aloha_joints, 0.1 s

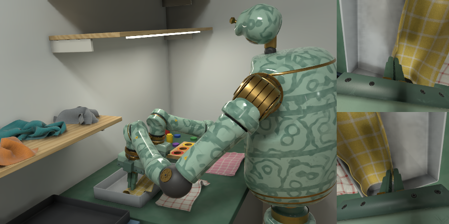R joints 48 -11 -41 73 146 128 87, 525 24 34, 17 0 -98, 98 0 17, 7. L joints 45 26 -41 96 81 -124 -7, 525 192 34, 18 0 -98, -98 0 -18, 2. Torso joints 309. Base. Camera -107 1129 579, 43 -87 -24, -90 -43 -5
[0.793, 0.456, -0.710, 1.677, 1.406, -2.170, -0.124, 0.02, 0.838, -0.184, -0.708, 1.278, 2.546, 2.240, 1.517, 0.06, 0.309, 0.000, 0.000, 0.000]

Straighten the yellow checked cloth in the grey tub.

[0.796, 0.441, -0.710, 1.634, 1.371, -2.132, -0.167, 0.00, 0.835, -0.199, -0.683, 1.238, 2.549, 2.188, 1.523, 0.06, 0.309, 0.000, 0.000, 0.000]
